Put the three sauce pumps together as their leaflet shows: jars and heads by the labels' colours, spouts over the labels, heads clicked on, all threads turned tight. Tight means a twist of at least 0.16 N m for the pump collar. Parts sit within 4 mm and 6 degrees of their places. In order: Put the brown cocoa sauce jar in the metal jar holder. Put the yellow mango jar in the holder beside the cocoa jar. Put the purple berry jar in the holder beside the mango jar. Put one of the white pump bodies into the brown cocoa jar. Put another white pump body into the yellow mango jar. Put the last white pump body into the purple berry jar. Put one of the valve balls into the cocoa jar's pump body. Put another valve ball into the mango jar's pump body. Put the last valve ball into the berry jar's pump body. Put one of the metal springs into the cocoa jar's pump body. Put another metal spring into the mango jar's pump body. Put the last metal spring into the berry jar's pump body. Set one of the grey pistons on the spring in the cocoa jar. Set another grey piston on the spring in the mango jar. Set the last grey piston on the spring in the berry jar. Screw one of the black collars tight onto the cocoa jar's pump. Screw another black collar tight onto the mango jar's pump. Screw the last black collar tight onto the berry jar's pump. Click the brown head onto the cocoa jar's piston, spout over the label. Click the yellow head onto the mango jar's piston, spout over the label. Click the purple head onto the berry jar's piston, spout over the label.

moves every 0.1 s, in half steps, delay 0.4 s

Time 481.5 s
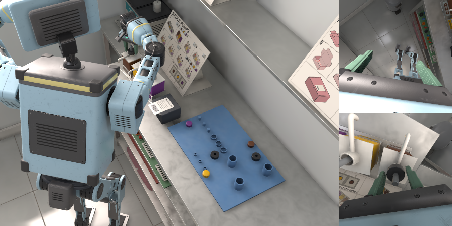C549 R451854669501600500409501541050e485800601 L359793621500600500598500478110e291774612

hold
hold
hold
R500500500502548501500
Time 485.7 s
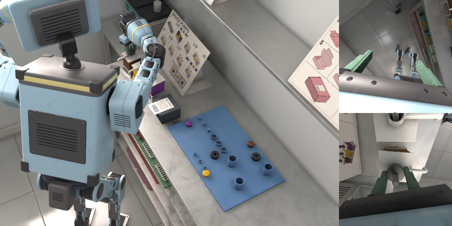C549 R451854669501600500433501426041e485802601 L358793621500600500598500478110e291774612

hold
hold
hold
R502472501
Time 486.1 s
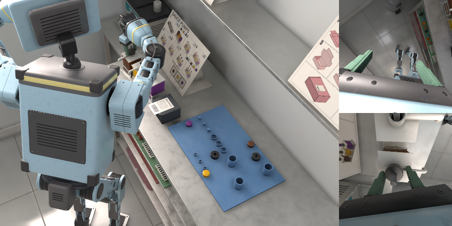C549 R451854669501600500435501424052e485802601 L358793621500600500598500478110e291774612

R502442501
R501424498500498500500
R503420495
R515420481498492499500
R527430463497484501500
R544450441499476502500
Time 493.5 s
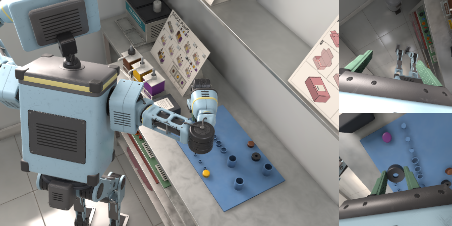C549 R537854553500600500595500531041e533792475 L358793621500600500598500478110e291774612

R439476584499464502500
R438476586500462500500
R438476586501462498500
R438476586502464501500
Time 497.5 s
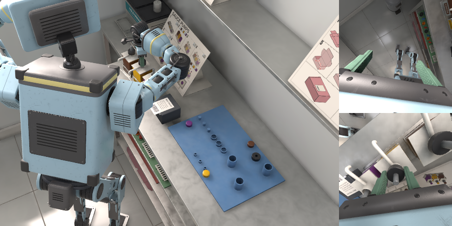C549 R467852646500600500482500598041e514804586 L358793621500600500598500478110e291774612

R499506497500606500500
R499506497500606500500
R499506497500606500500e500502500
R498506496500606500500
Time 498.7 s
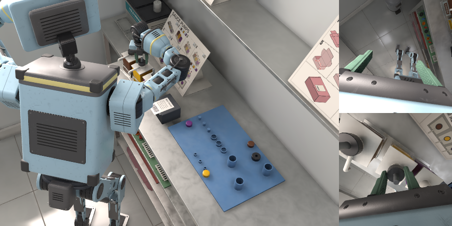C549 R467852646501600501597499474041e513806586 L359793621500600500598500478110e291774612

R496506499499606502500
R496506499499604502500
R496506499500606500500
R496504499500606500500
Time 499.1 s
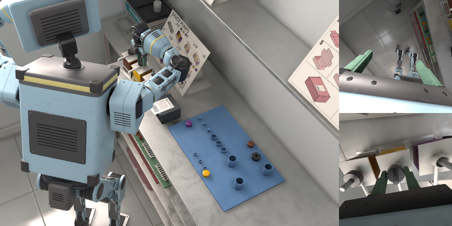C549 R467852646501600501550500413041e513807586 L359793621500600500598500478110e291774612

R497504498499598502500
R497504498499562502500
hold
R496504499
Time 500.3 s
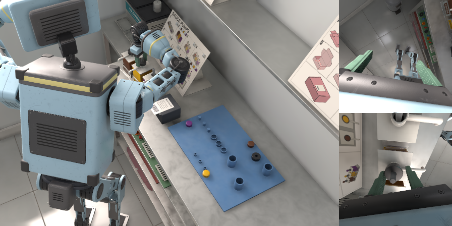C549 R467853646500600500440500420050e513810586 L358793621500600500598500478110e291774612

R500500500500400500500
R500500500498396499500
R500500500498396499500
R500500500499396502500
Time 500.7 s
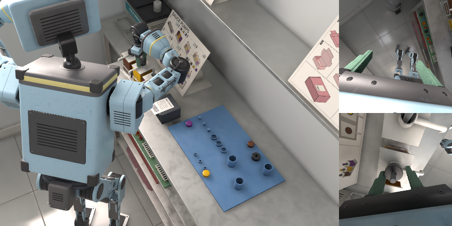C549 R467853646500600500460500409050e513810586 L358793621500600500598500478110e291774612

R500500500499396502500
R500500500500396500500
R500500500500396500500
R502500501497396501500
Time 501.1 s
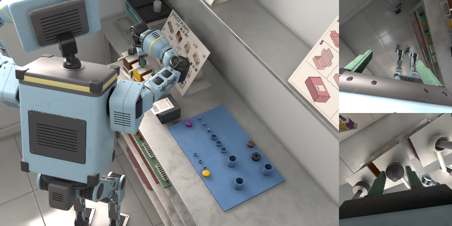C549 R466853646501600500536500407050e513809586 L358793621500600500598500478110e291774612

R502500501497396501500e499488502
R500500500500396500500
R500500500500396500500
R500502500499396502500
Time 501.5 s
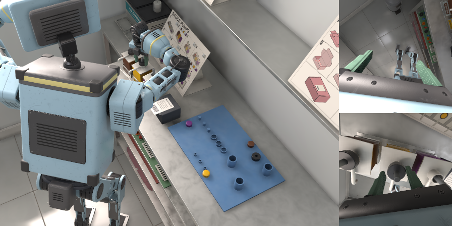C549 R467853646500600500592500460050e513808586 L358793621500600500598500478110e291774612

R500500500499396502500
R500500500500396500500
R500500500500394500500
R500500500497394501500
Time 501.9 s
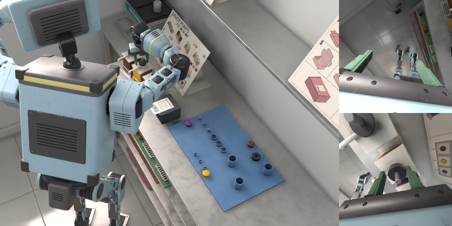C549 R467853646501600500593499537050e513806586 L358793621500600500598500478110e291774612

R500500500497396501500
R500500500500396500500
R501500498500396500500
R501500498499396502500
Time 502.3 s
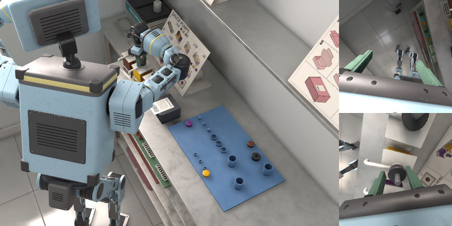C549 R467853646500600500538500592050e514805586 L358793621500600500598500478110e291774612

R500500500499396502500
R499500502498396499500
R500500500498396499500
R500500500499404502500
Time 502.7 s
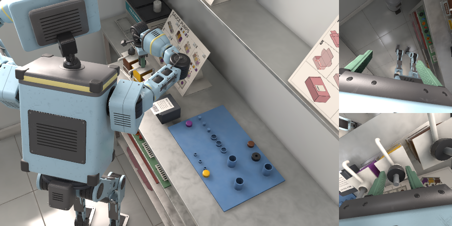C549 R467853646500600500453500588050e514804586 L358793621500600500598500478110e291774612

R500500500499440502500
R500500500500478500500
hold
R500500500500500500486
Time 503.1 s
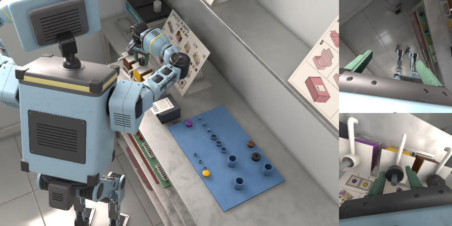C549 R467853646500600500405500530050e514804586 L358793621500600500598500478110e291774612

hold
hold
hold
hold
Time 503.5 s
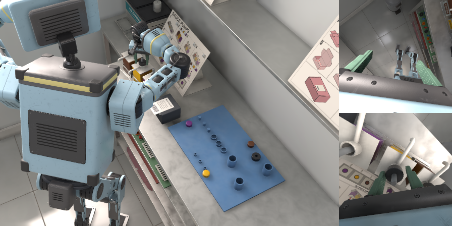C549 R467853646500600500402500521050e514803586 L358793621500600500598500478110e291774612

R500500500500500500494
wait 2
R500500500500544500500
R500500500501588498500e499496502
R500500500501602498500
R500500500501604498500
R500500500500604500500
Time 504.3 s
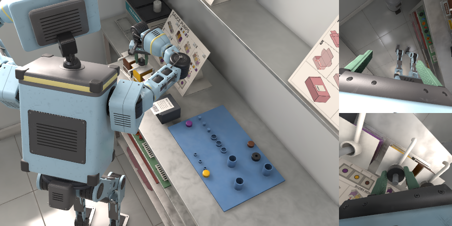C549 R467853646500600500402500521041e514804586 L358793621500600500598500478110e291774612

R500500500500604500500
R500500500501604498500
R499500497501602498500
R499500497500602500500
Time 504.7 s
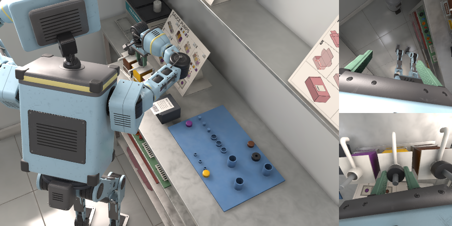C549 R467853646500600500440500580041e514804586 L358793621500600500598500478110e291774612

R501500498500604500500e500498500
R500500500500604500500
R498500499500604500500
R499500497500604500500
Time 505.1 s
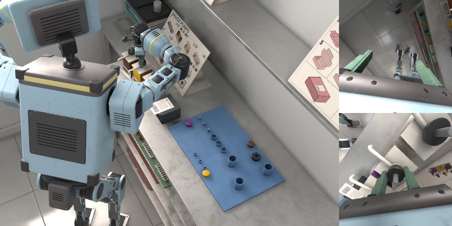C549 R467853646501600500514500599041e514805586 L358793621500600500598500478110e291774612

R498500496500602500500
R497502498499602502500
R497502498499604502500
R498502499499604502500
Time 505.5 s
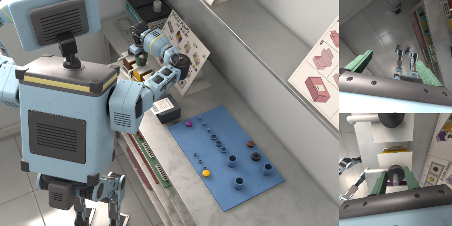C549 R467853646501600501580499560041e514805586 L359793621500600500598500478110e291774612

R498502499500604500500
R497502498502604501500e499502502
R496502499502602501500
R497502501500602500500
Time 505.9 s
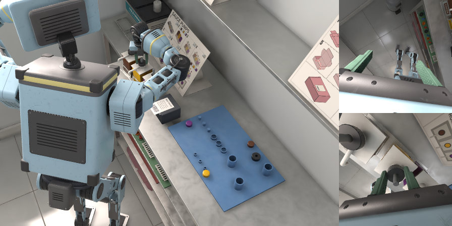C549 R467853646501600500599499486041e513807586 L359793621500600500598500478110e291774612

R497502501500604500500
R498504499500604500500
R498504499500604500500
R498504499500604500500
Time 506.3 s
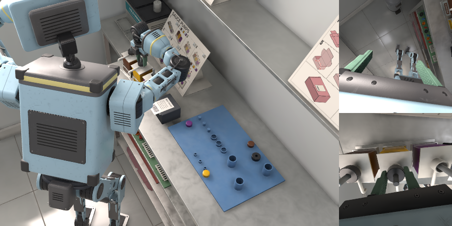C549 R467853646501600500561500420041e513807586 L359793621500600500598500478110e291774612

R498504499500596500500
R497502501499558502500e499498502
R496502499499520502500
hold
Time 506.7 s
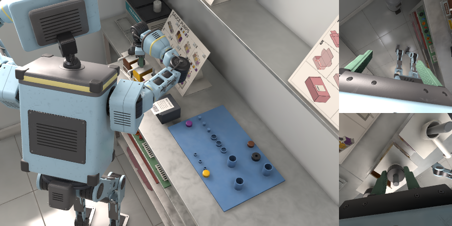C549 R467853646500600500486501401041e513809586 L358793621500600500598500478110e291774612

hold
R498502499497500501510
hold
hold
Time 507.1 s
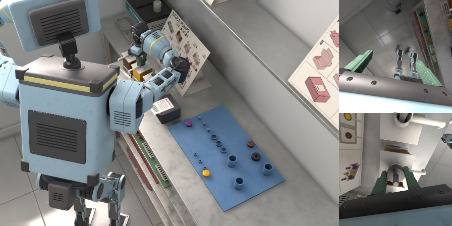C549 R467853646501600501444501417041e513810586 L359793621500600500598500478110e291774612

hold
R500500500500492500500
R500500500500454500500
R500500500500416500500
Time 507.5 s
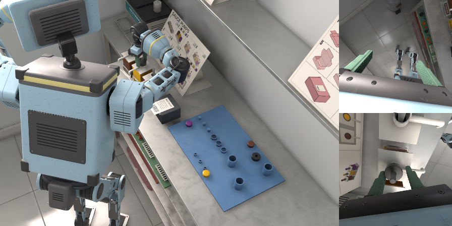C549 R467853646501600500443500418051e513810586 L358793621500600500598500478110e291774612

R500500500499400502500
R500500500499396502500
R502500501500396500500
R500500500500396500500
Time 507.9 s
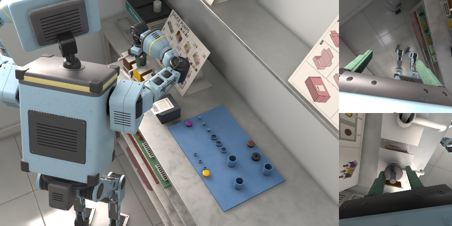C549 R467853646501600500456500410051e513809586 L358793621500600500598500478110e291774612

R500500500500396500500
R500500500498396499500
R500500500498396499500
R500500500499396502500
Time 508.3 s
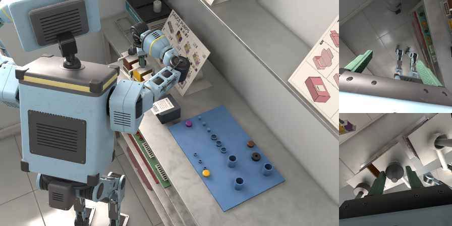C549 R467853646500600500531500405051e513808586 L358793621500600500598500478110e291774612

R500500500499396502500
R502500501500396500500
R500500500500396500500
R500500500497396501500
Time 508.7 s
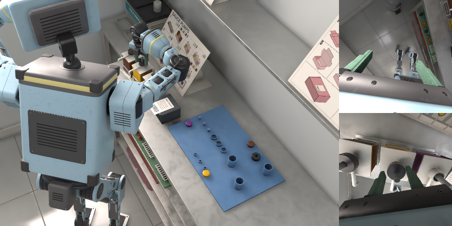C549 R466853646501600500590499456051e513807586 L358793621500600500598500478110e291774612

R500500500497396501500
R500500500499396502500
R500500500500394500500
R500500500500394500500
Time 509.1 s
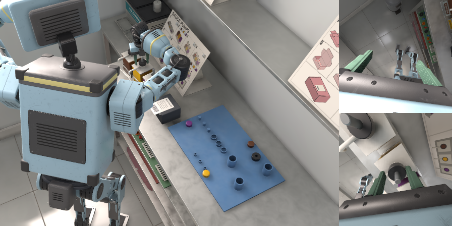C549 R467853646501600500595499532051e514806586 L358793621500600500598500478110e291774612

R500500500499396502500
R500500500499396502500
R500500500500396500500
R500500500498396499500
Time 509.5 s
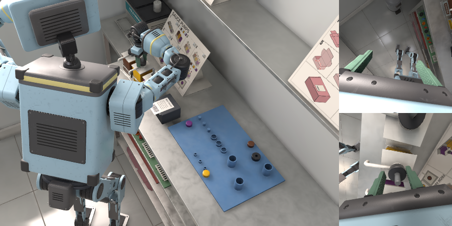C549 R467853646501600500543500590051e513805586 L358793621500600500598500478110e291774612

R500500500498396499500
R500500500499396502500
R500500500499396502500e503490499
R500500500500404500500
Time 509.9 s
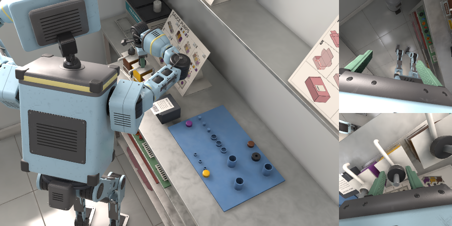C549 R466853646500600500466500594051e514805586 L358793621500600500598500478110e291774612

R500500500500440500500
R500500500498478499500
hold
R500500500500500500485
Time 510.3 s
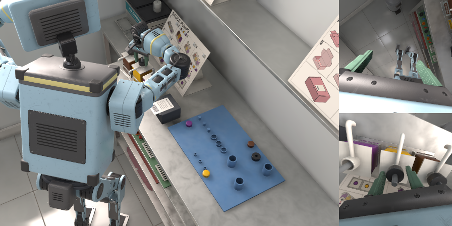C549 R467853646500600500409500542051e514803586 L358793621500600500598500478110e291774612

hold
hold
hold
hold
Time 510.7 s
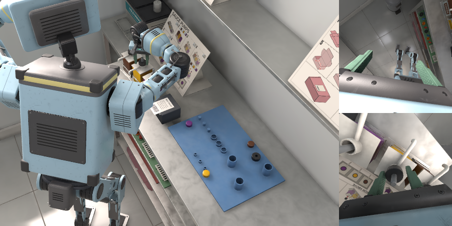C549 R466853646501600500401501516051e514803586 L358793621500600500598500478110e291774612

hold
R500500500500544500500
R500500500500588500500
R500500500501602498500
R500500500501604498500
R500500500501604498500
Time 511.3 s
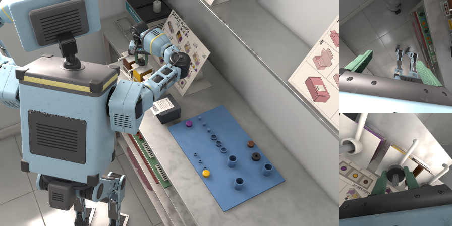C549 R467853646500600500401500516041e514803586 L358793621500600500598500478110e291774612

R500500500500604500500
R498500499502604501500
R498500499501602498500e501498498
R499500497500602500500
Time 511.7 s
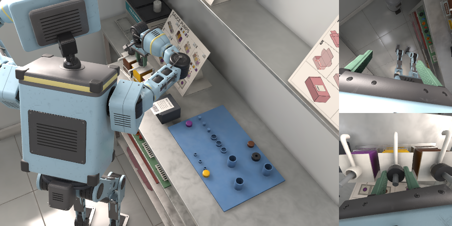C549 R467853646501600500436501577041e514804586 L358793621500600500598500478110e291774612

R498500499500604500500
R500500500500604500500
R501500498500604500500
R499500497500604500500
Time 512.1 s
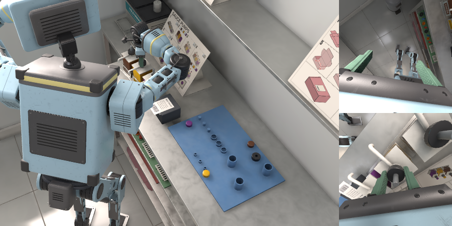C549 R467853646501600500509500600040e514804586 L359793621500600500598500478110e291774612

R499500497500604500500
R498502499500602500500
R498502499500602500500
R497502498500604500500e500500500
